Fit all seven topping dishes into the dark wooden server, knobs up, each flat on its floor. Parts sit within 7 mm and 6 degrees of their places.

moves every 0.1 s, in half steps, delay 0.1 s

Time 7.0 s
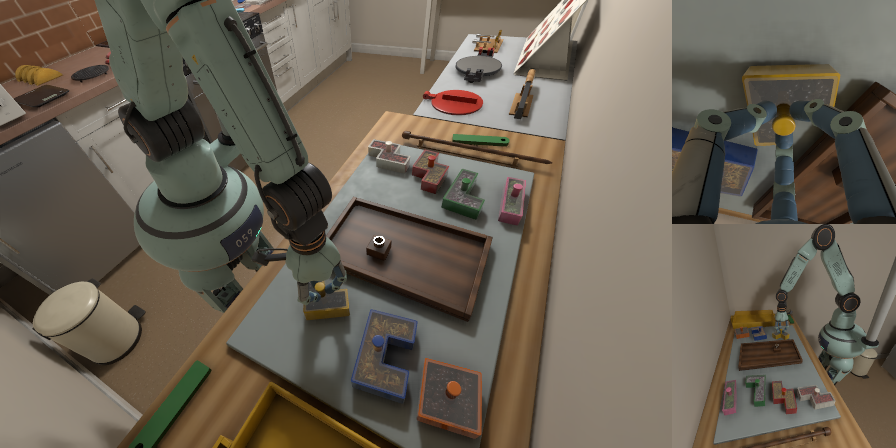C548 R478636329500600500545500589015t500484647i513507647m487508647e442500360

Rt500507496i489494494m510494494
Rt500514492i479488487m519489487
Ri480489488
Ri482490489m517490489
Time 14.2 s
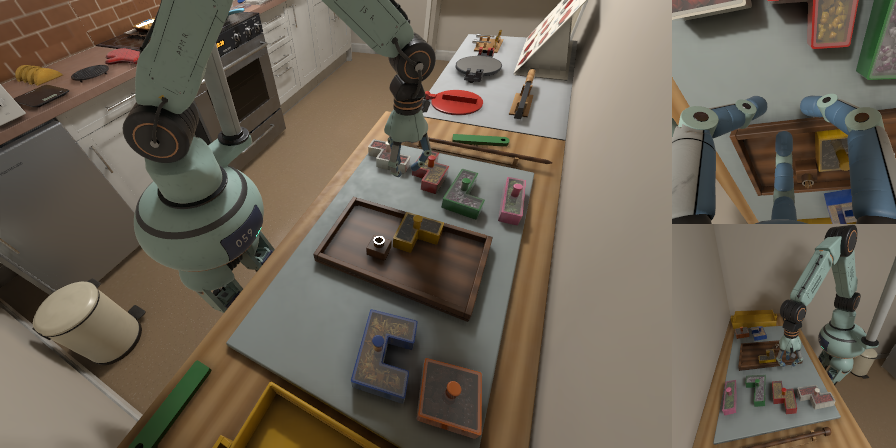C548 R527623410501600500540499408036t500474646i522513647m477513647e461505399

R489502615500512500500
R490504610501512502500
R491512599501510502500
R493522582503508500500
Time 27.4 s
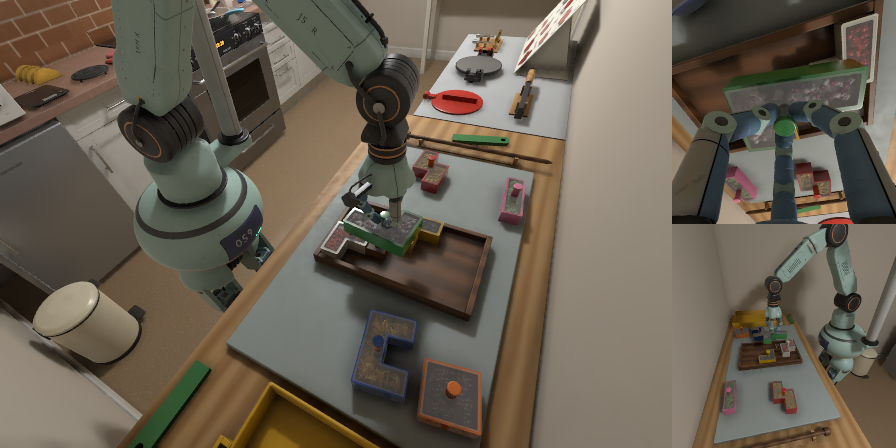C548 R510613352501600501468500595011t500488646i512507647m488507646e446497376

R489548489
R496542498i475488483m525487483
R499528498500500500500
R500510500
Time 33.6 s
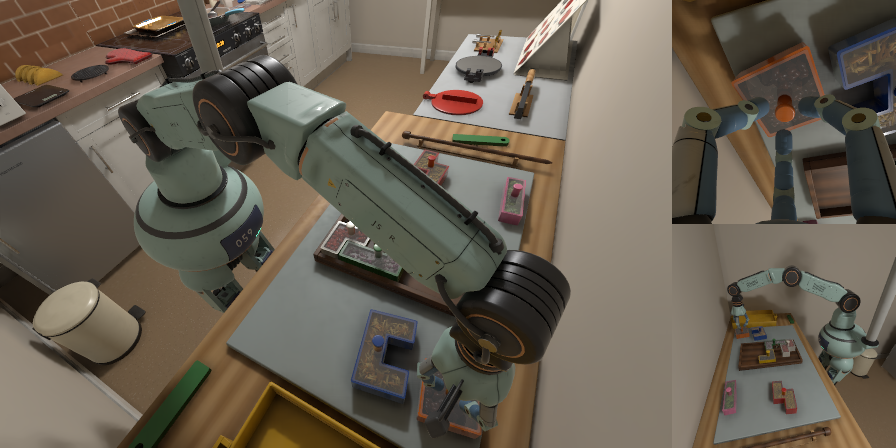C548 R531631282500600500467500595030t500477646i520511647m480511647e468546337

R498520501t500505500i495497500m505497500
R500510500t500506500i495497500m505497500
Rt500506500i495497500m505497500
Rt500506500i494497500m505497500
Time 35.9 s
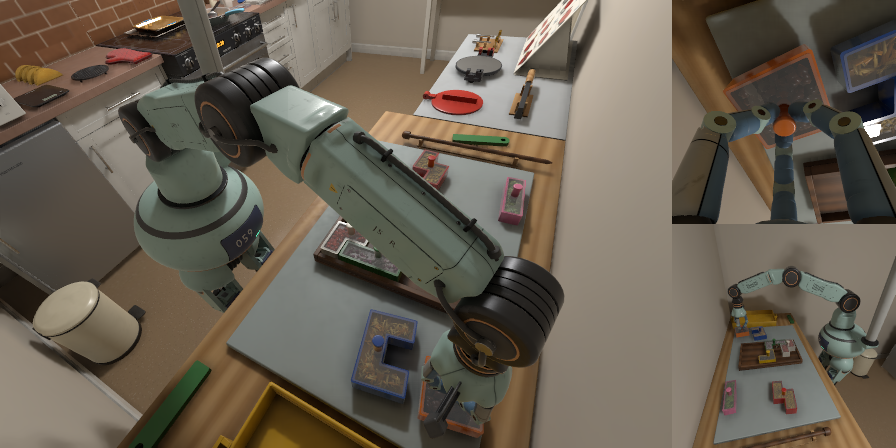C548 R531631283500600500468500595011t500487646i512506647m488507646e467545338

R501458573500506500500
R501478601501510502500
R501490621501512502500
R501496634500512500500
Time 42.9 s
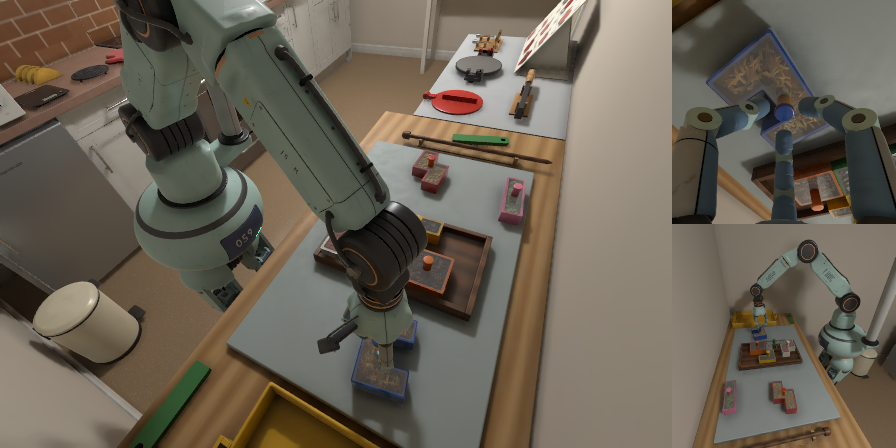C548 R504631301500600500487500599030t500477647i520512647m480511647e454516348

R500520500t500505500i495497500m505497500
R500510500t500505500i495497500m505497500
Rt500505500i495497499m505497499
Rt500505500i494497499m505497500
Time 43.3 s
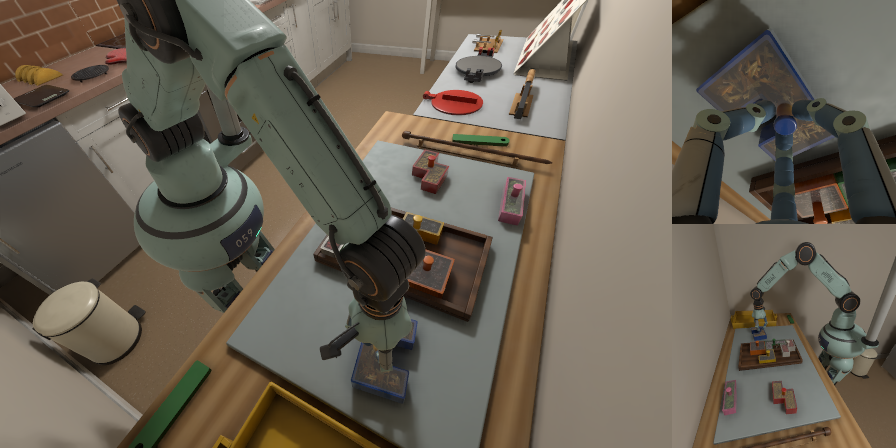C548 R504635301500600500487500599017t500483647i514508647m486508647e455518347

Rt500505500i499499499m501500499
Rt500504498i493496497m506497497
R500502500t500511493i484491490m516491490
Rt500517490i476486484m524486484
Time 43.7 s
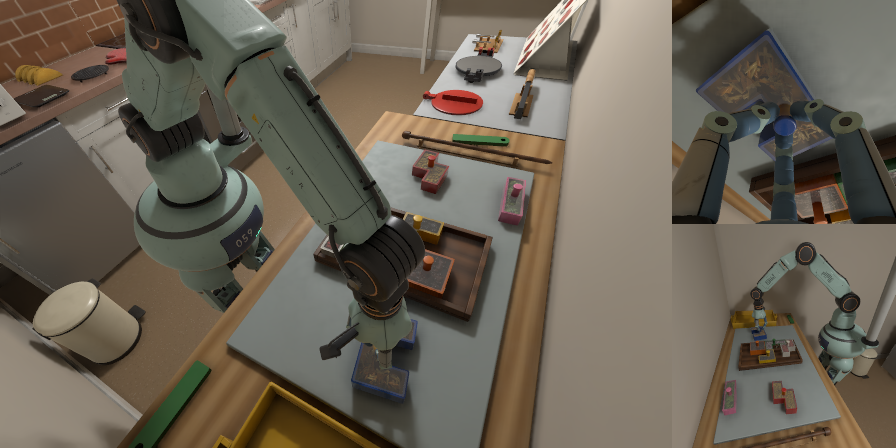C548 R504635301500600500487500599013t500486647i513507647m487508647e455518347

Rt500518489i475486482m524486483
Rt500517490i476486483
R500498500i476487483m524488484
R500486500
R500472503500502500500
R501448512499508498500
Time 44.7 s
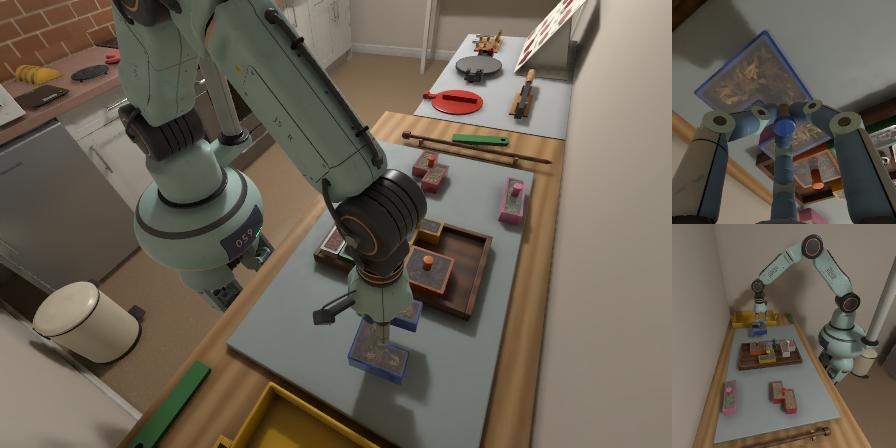C548 R505621308500600500501500600011t500487646i512507646m488507646e450509354

R507470619500572500500
R506486628500578500500
R504496629501580502500
R506500628501578502500
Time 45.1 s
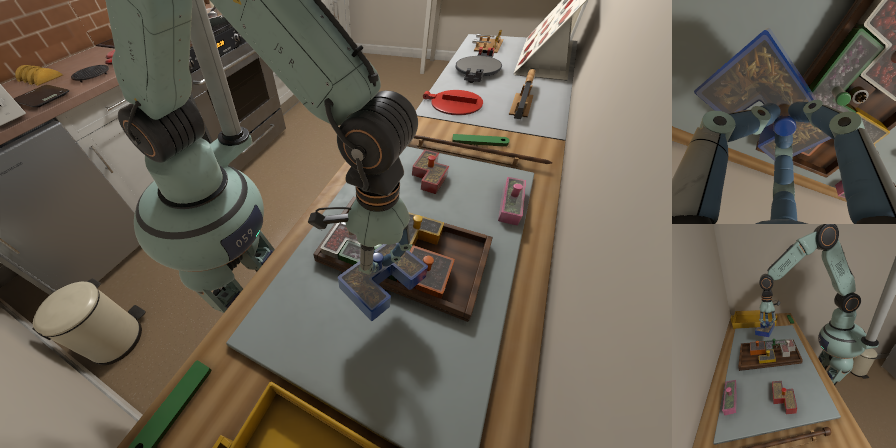C548 R506613333500600500551500586011t500487646i512507646m488507646e445499368

R507500629500580500500
R507498629500580500500
R506498628502578499500
R505500610502570499500
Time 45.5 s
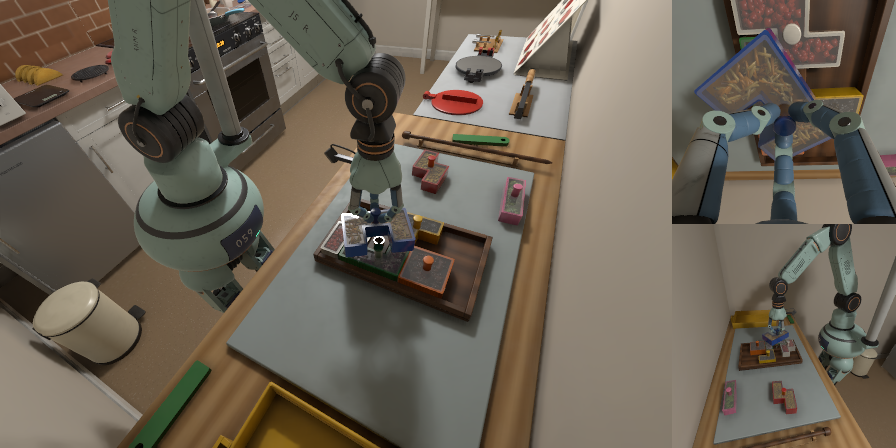C548 R507613361500600499591501542011t500487646i512507646m488507646e443495380

R505500588502556499500
R504506563503540500500
R502514539503524500500
R502528516
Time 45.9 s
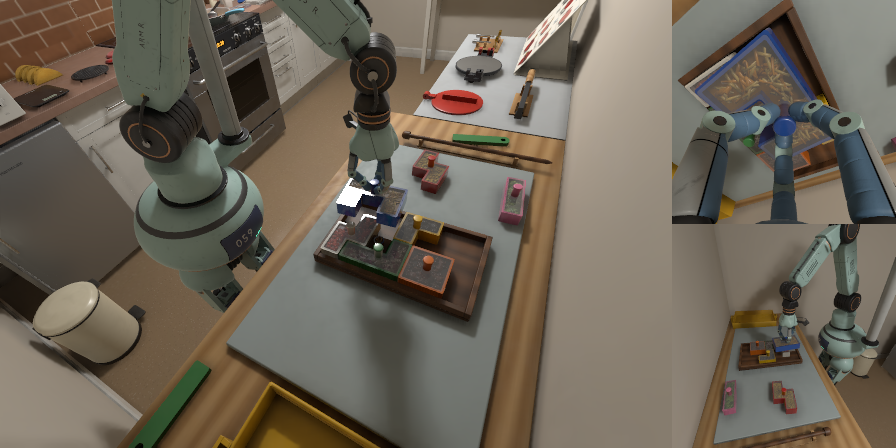C548 R508614381500600500600500500011t500487646i512507646m488507646e443494387

R501536504500502500500
R499532498
R499522498
R500510500
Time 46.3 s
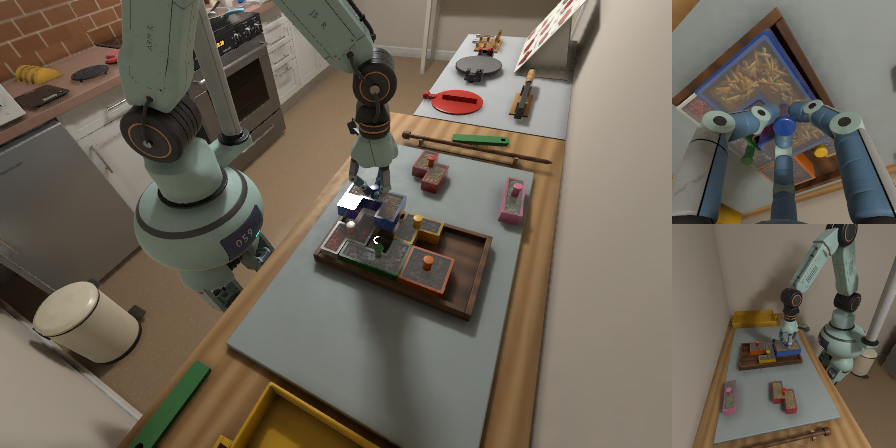C548 R508621383500600500600500496011t500487646i512507646m488507646e447496387

hold
hold
R500498500
R500502500500502497500
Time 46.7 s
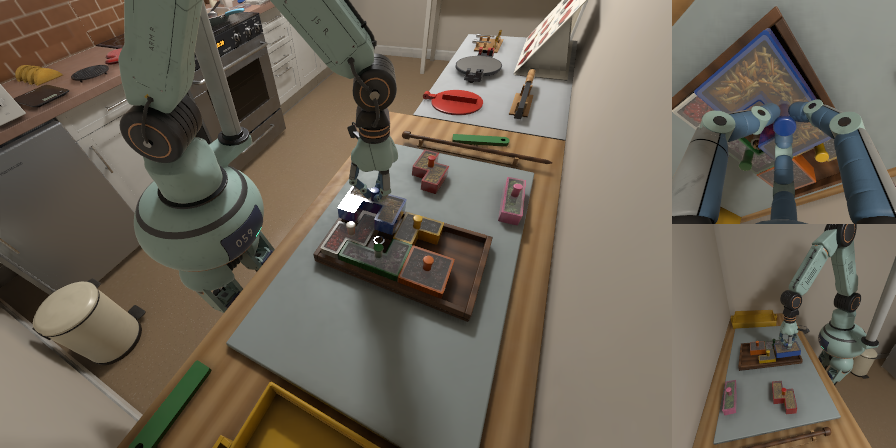C548 R508622383500600500600500496011t500487646i512507646m488507646e448497387

R500504500
R500506500500502497500
R500508500
R500508500
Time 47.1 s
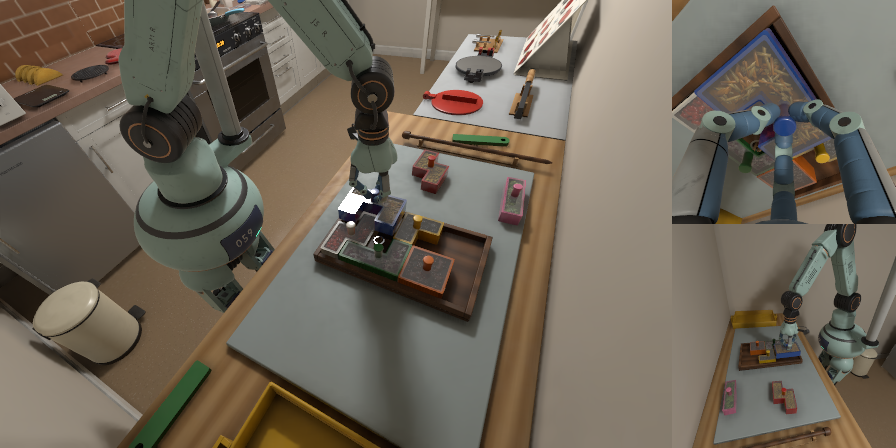C548 R508624383502600500600498495011t500487646i512507646m488507646e449497387

R500510500
R498510501
R497508500
R499510498
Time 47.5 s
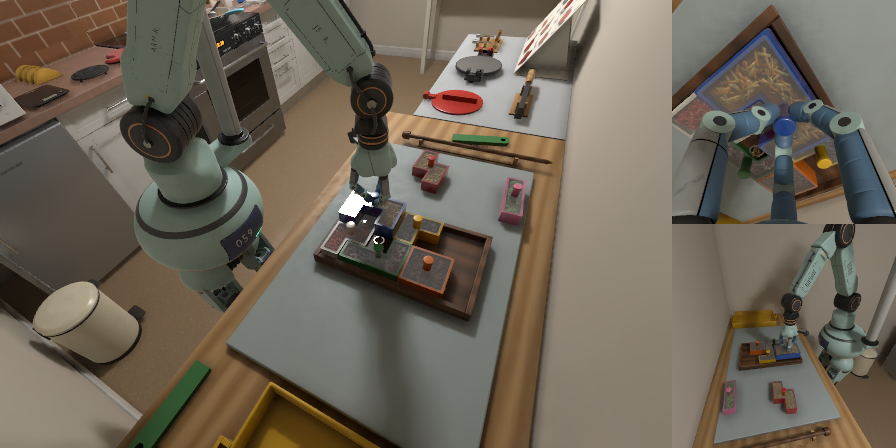C548 R508626383502600500600498495011t500487646i512507646m488507646e450498387

R500510500
R500508500
R500508500
R500510500
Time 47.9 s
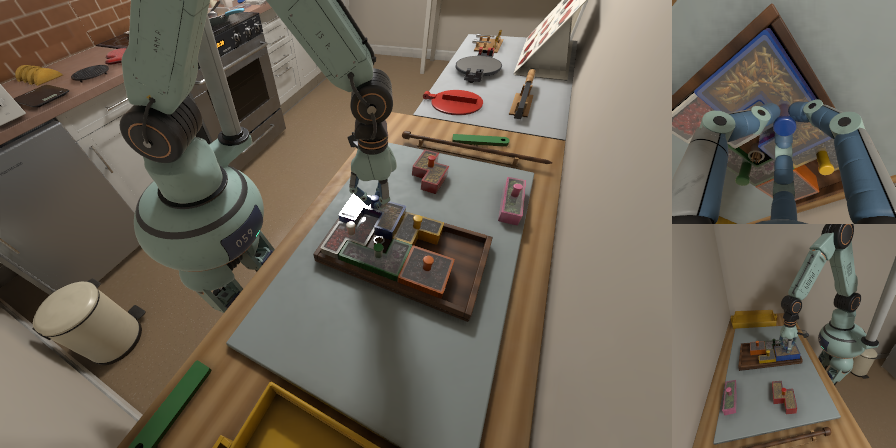C548 R508629383502600500600498495011t500487646i512507646m488507646e452499387

R498510501
R498510501
R500508500
R500508500
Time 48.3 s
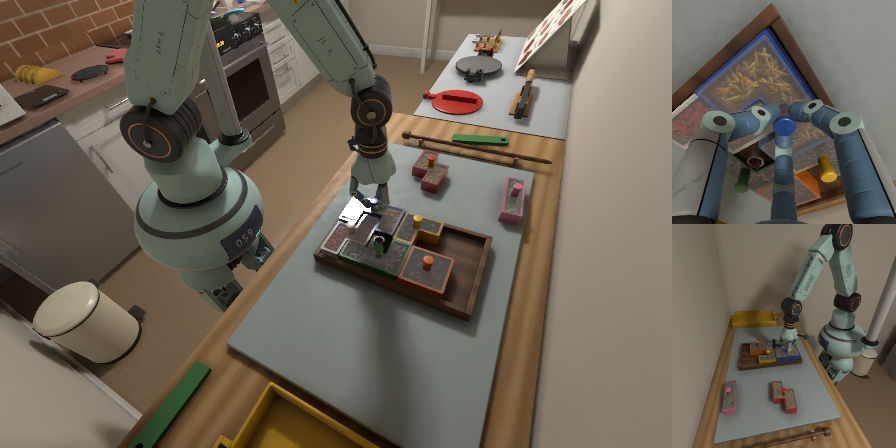C548 R508631383502600500600498495011t500487646i512507646m488507646e453500386

R500508500i475488483m524489484
R500504500
R500500500
hold
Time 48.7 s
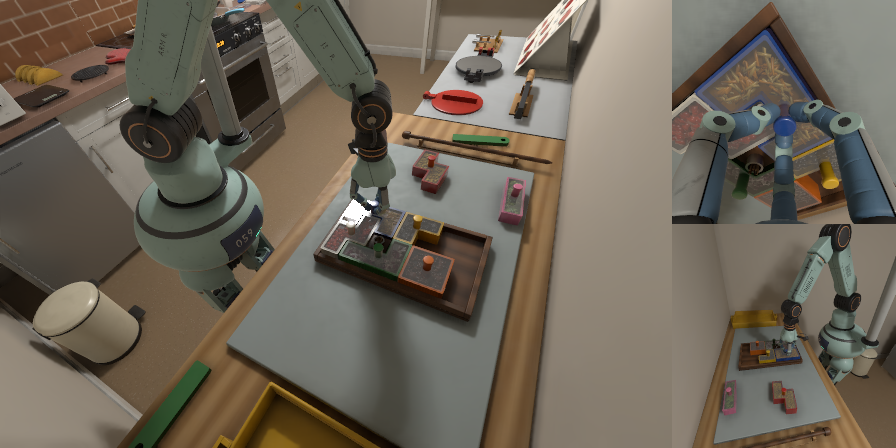C548 R508633383502600500600498495011t500487646i512507647m488507646e455501386

hold
R500502500t500508496i487493493m513494493
R500504500t500499500i499500500m501500500
Rt500498500i502501500m498501500
Rt500496500i503502500m497502500
R500504500t500490500i510506500m491505500
R500500500t500488501i511506500m490506500
R500488500t500492501i507504500m493504500
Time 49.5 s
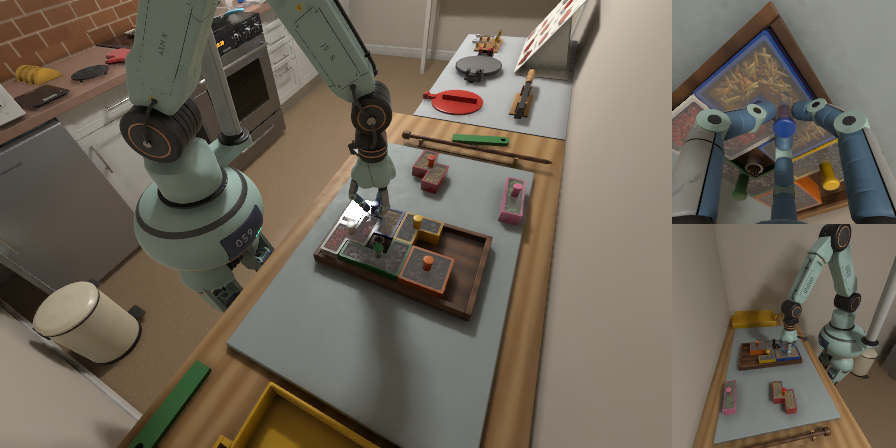C548 R508634383502600500600498495021t500482646i516509647m484509646e455502386

R500476500m497502500
R502460503
R506452508
R519462521
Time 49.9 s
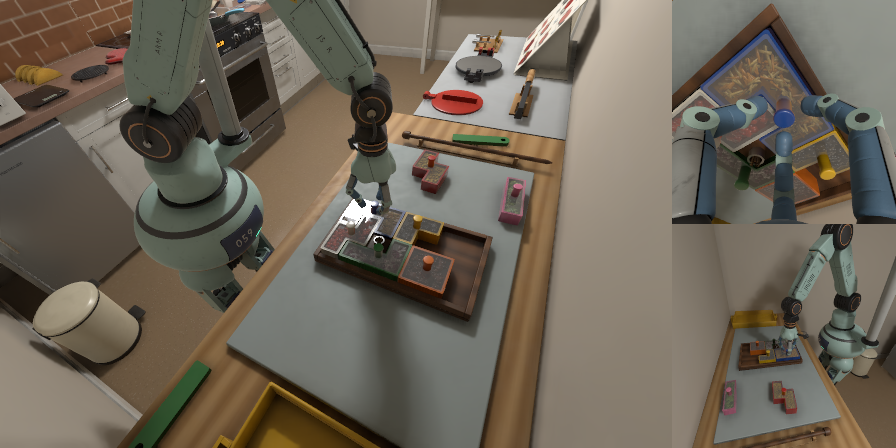C548 R508629383502600500600498495037t500474647i523513647m477513646e452499387

R537480537
R557494557500502503500
R574498574
R586500587500504500500
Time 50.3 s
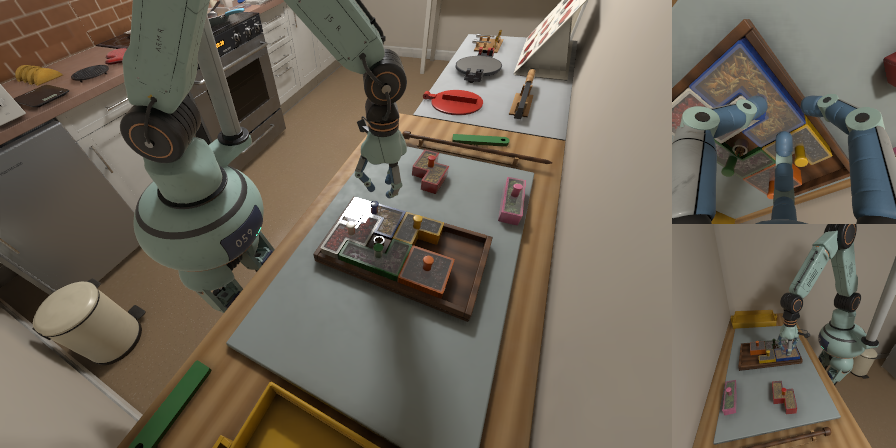C548 R516623391501600500600499494037t500474647i523513647m477513646e453500390

R589500591
R587502592500502500500
R586504590500502500500
R576512580502502499500
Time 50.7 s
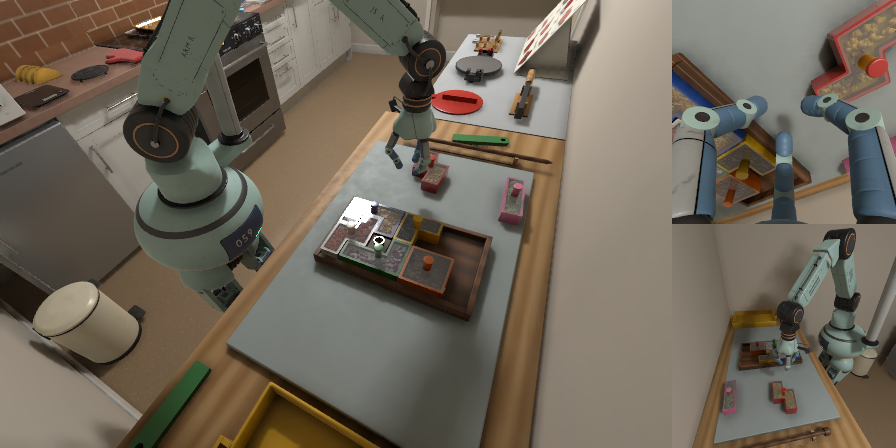C548 R535623411500600499600500492037t500474647i523513647m477513646e465510400

R563520567502502499500
R543522545
R527520525
R511510511
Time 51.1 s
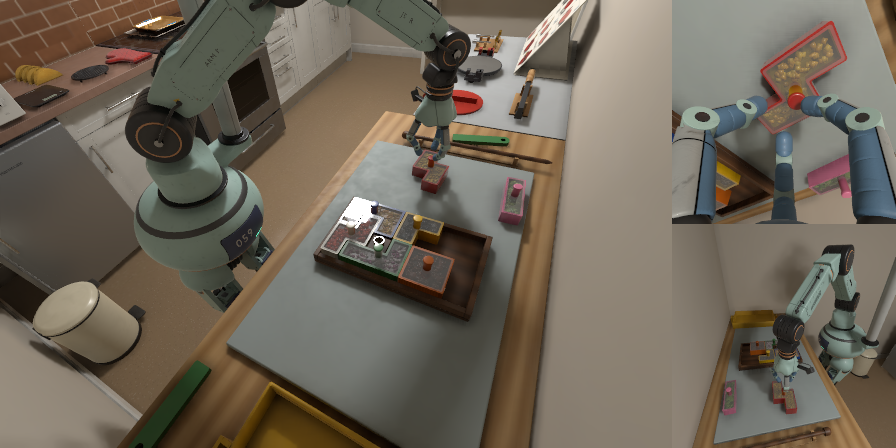C548 R548626426500600499600500490037t500474647i523513647m477513646e475522408

R502504503
hold
hold
R502514499t500506500i495497500m504498500
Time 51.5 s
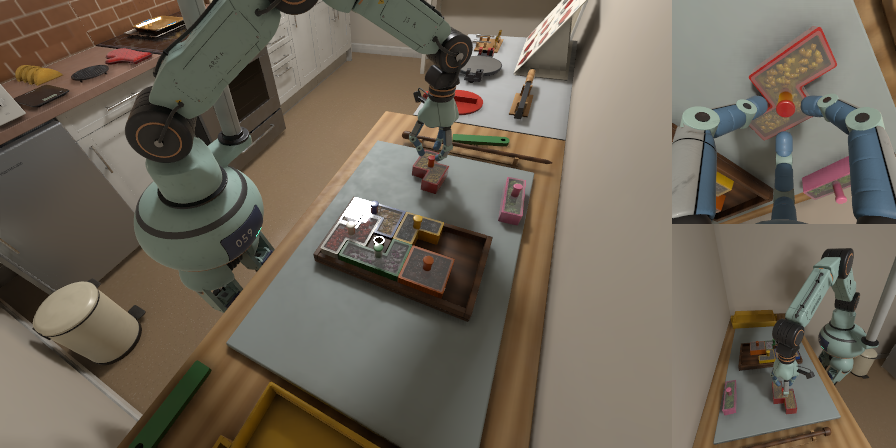C548 R550628427500600500600500490037t500474647i523513647m477513646e476523408

R502530499
R500534500t500506500i495497500m504497500
R500528500t500506500i495497500m504497500
R500520500t500506500i495497500m504497500
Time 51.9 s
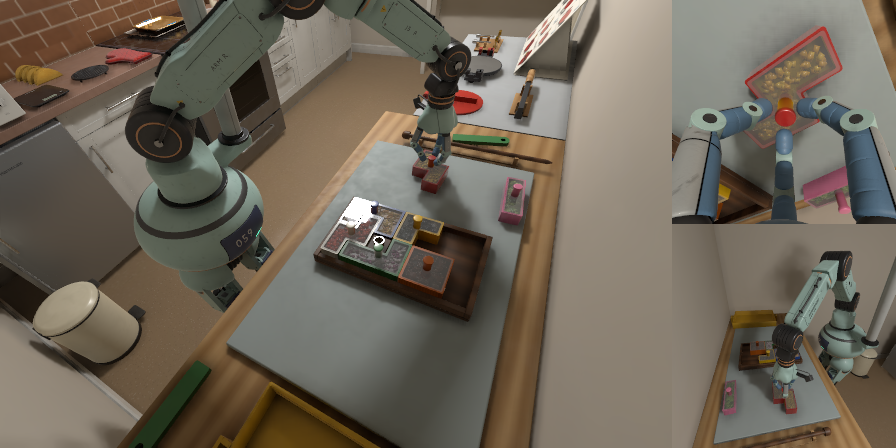C548 R550633427500600500600500490027t500480647i518511647m481511647e477526409

R500510500t500506500i495497500m504498500
Rt500506500i495497500m505498500
Rt500506500i499499500m505498500
Rt500500499m504497500
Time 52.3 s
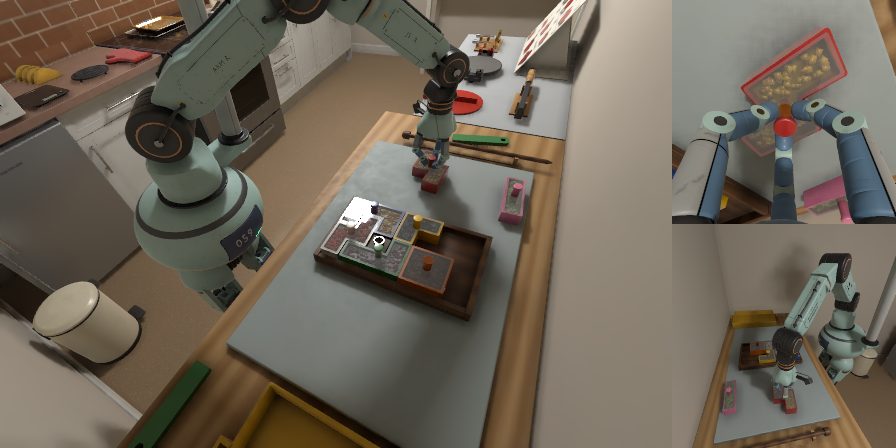C548 R550636427500600500600500490015t500486647i514508647m485509647e478527409

R500502500t500505497i493495496m505497497
Rt500512494i484490491m513492492
Rt500516492i480488488m516490489
Rm516491490
hold
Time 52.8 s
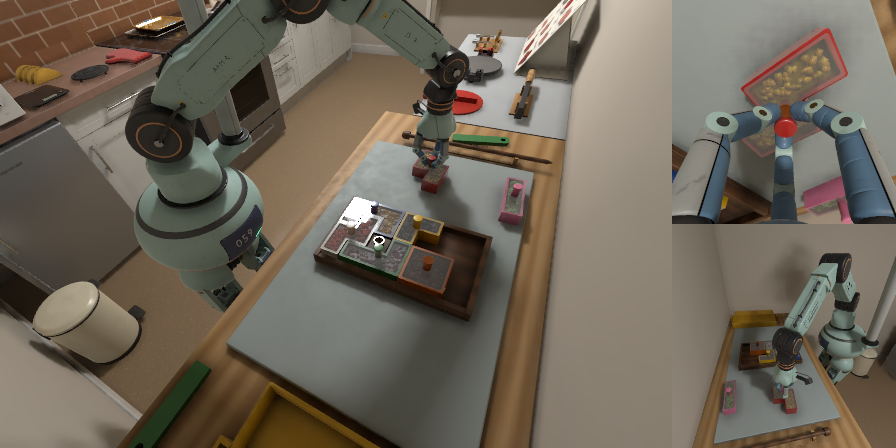C548 R550636427500600500600500490011t500488647i513508647m487507646e478527409

R500498500
R500488500
R500472497500502500500
R500448487500508500500t500516491i479488486m518490488
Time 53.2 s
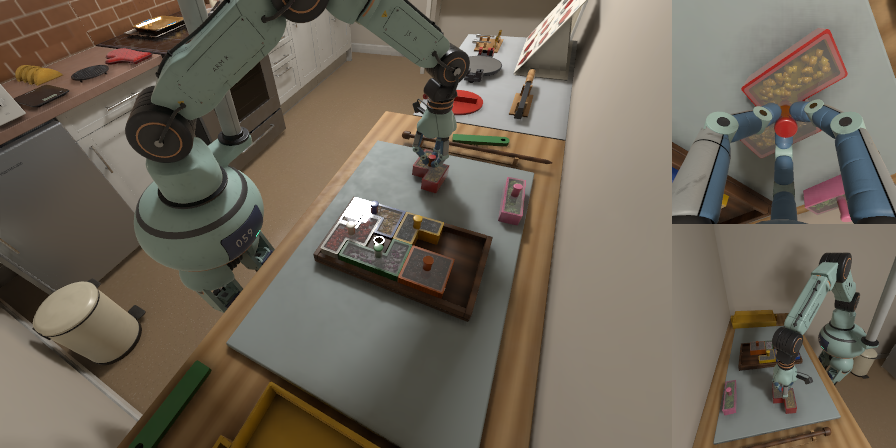C548 R550634427500600500600500490011t500488647i512507647m487507646e478527409

R499428473500518500500t500518490i477486484m521489486
R498426448500534500500t500519489i475485483m523488485
R497436421500550500500
R496458394500566500500
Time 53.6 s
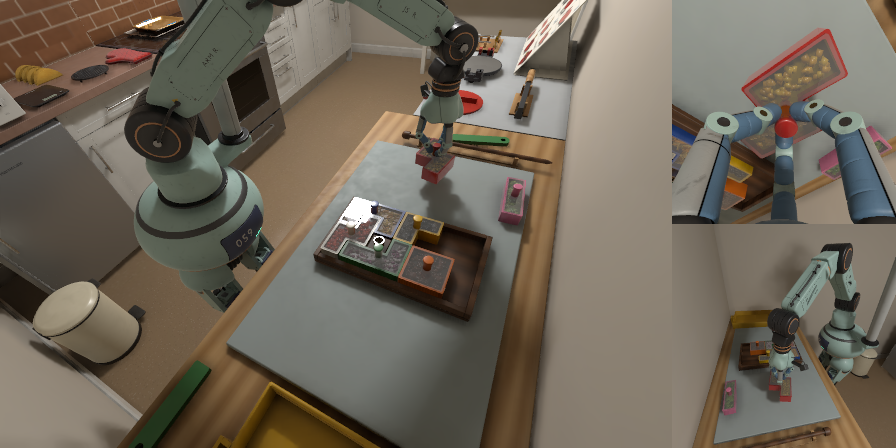C548 R550620419500600500596500471011t500489646i512507647m488507646e474520405

R495478377500576500500
R495492374498580501500
R496498371498582501500
R494500370500582500500
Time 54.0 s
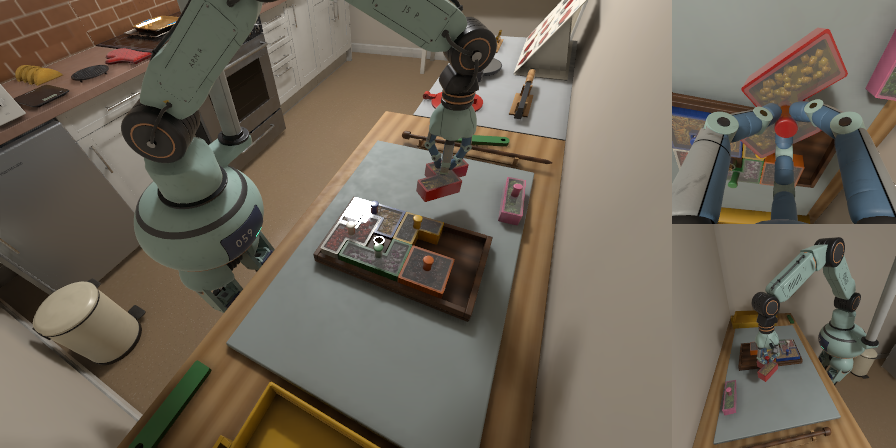C548 R549616392500600500564500423011t500489646i512507647m488507646e471515393

R495500377500578500500
R495498392498568501500
R495498410497556500500
R499498437497540500500
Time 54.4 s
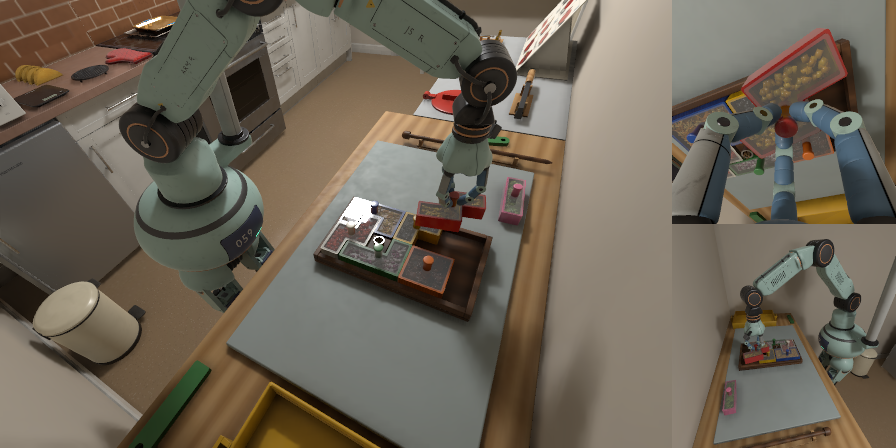C548 R548616366500600501514501401011t500489646i512507647m488507646e470516381

R499498463498524501500
R500498484500512500500
R500500497499502498500
hold
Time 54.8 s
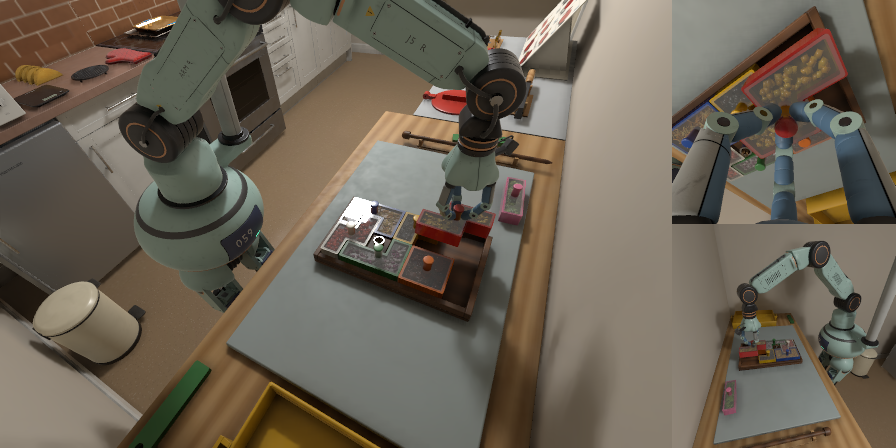C548 R548616359500600501497501400011t500489646i512507647m488507646e470518376

hold
hold
R498500501
R498504501500500497500
R500506500
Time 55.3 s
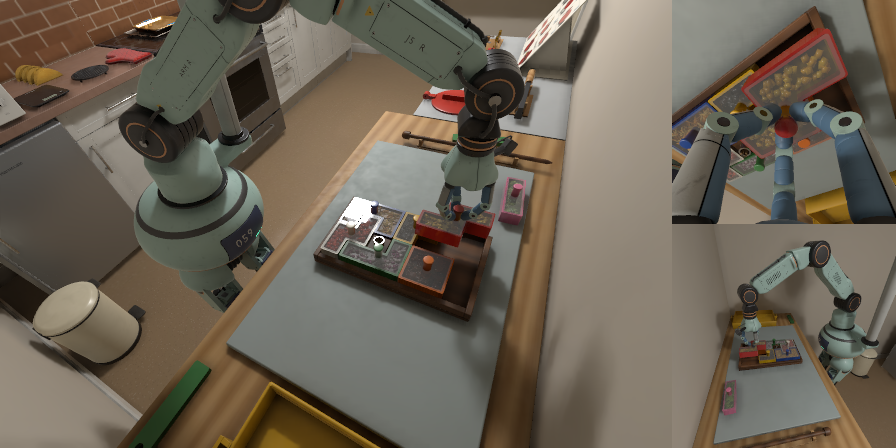C548 R547616359500600500498500400011t500489646i512507647m488507646e470517376

R500508500
R498510501
R498510501
R500508500
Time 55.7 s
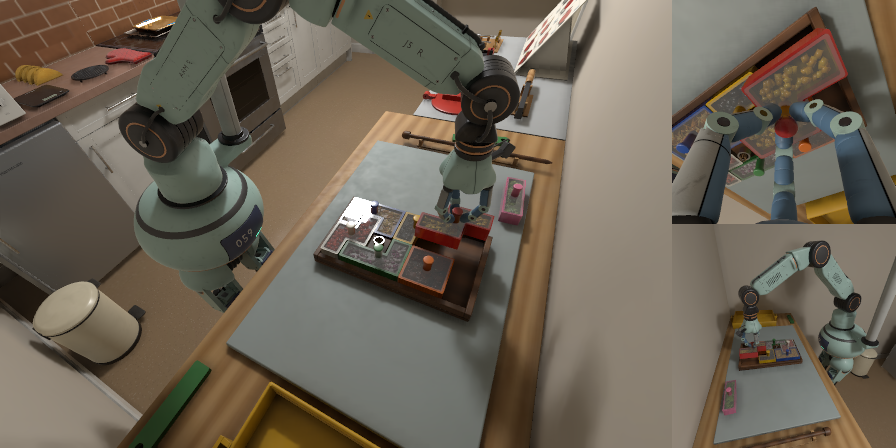C548 R547618359501600500498500400011t500489646i512507647m488507646e470518376

R500510500
R500510500
R500508500
R500508500
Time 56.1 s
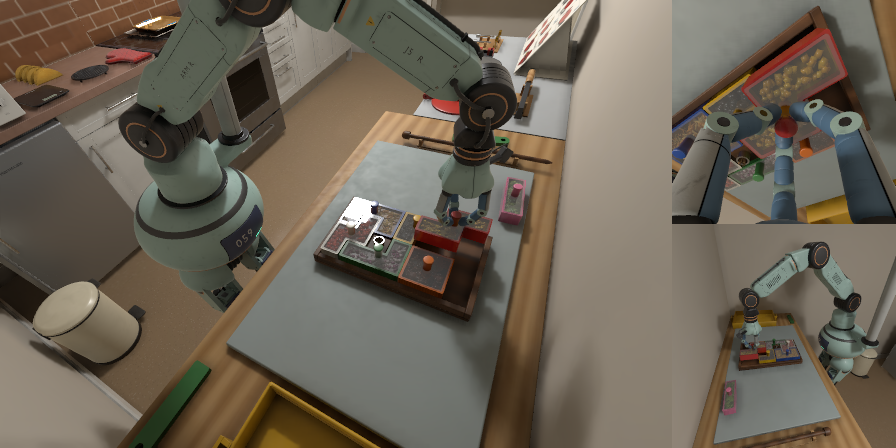C548 R547621359501600500498500400011t500489646i512507647m488507646e471519376

R500508500
R500508500
R500510500
R500510500
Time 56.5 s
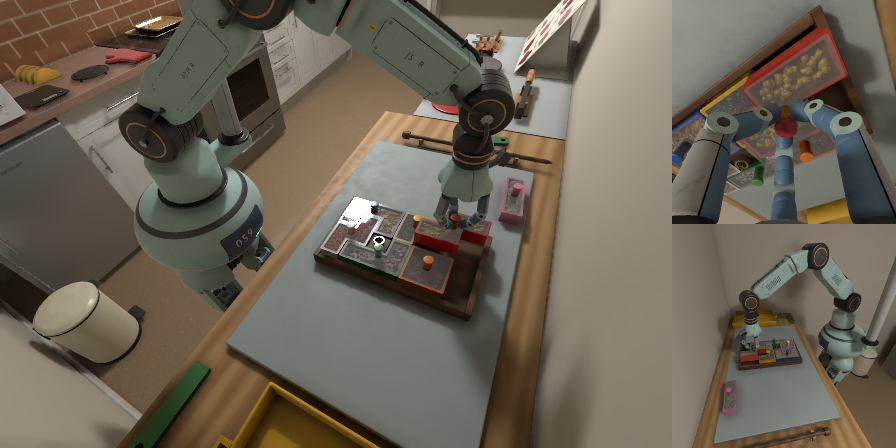C548 R548623359501600500498500400011t500489646i512507647m488507646e472520376

R500508500
R500508500
R498510501
R498510501
